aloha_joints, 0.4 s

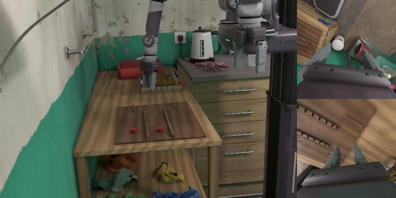R joints -4 68 -5 103 24 9 123, 482 -143 116, 9 7 -99, 62 -78 0, 41. L joints 63 -1 35 117 0 29 -42, 186 434 317, -1 0 -100, -35 94 0, 94. Torso joints 919. Base. Camera 560 1507 571, -4 -95 -30, -100 6 -6
[1.096, -0.012, 0.610, 2.048, -0.007, 0.499, -0.732, 1.00, -0.074, 1.184, -0.079, 1.798, 0.411, 0.157, 2.143, 0.44, 0.919, 0.000, 0.000, 0.000]

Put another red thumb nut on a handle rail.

[1.096, -0.011, 0.610, 2.048, -0.005, 0.500, -0.733, 1.00, -0.281, 1.103, 0.105, 1.672, 0.937, 0.159, 1.587, 0.44, 0.919, 0.000, 0.000, 0.000]
